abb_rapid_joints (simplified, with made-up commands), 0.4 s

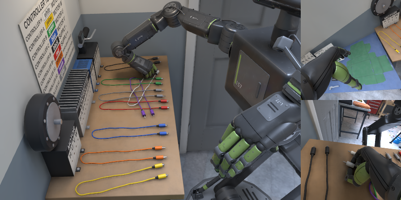R joints 97 68 -128 73 -73 104 41, 295 -546 856, -23 -35 -91, -84 54 0, 10, tips 18 29 106, 18 65 108, 6 43 74, -10 40 66, -22 39 59. L joints 23 119 18 118 116 -79 34, 329 333 1233, 0 0 -100, -100 0 0, 96, tips 15 12 123, 21 -106 124, 4 -106 125, -13 -107 122, -28 -104 102. Torso joints 404. Base. Camera 579 612 1634, -19 -76 -63, -96 26 -2
T_ROB_R: MoveAbsJ [97.2,67.6,-128.4,72.8,-73.3,104.3,41.4], v10, fine, tool0;
T_ROB_R: g_MoveTo 9.9;
T_ROB_R: Set_thumb [17.8,29.1,106.1];
T_ROB_R: Set_index [17.5,64.6,107.7];
T_ROB_R: Set_middle [6.1,43.4,74.4];
T_ROB_R: Set_ring [-9.8,40.1,65.7];
T_ROB_R: Set_little [-21.6,39.0,59.2];
T_ROB_L: MoveAbsJ [23.3,118.9,17.8,118.2,116.1,-78.9,33.7], v10, fine, tool0;
T_ROB_L: g_MoveTo 96.0;
T_ROB_L: Set_thumb [15.0,12.0,123.1];
T_ROB_L: Set_index [21.1,-105.7,124.2];
T_ROB_L: Set_middle [4.0,-106.2,125.3];
T_ROB_L: Set_ring [-12.6,-106.9,121.5];
T_ROB_L: Set_little [-28.2,-104.4,102.2];
Set_torso [403.6];
Set_base [0.0,0.0,0.0];

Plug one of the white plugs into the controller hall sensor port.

T_ROB_R: MoveAbsJ [97.3,68.1,-128.4,73.7,-73.7,104.0,42.2], v10, fine, tool0;
T_ROB_R: g_MoveTo 1.3;
T_ROB_R: Set_thumb [17.8,33.9,106.2];
T_ROB_R: Set_index [18.3,56.1,107.8];
T_ROB_R: Set_middle [6.1,43.5,74.6];
T_ROB_R: Set_ring [-9.8,40.0,65.6];
T_ROB_R: Set_little [-21.4,39.0,59.3];
T_ROB_L: Set_thumb [15.0,11.9,123.1];
Set_base [0.0,-0.1,0.0];
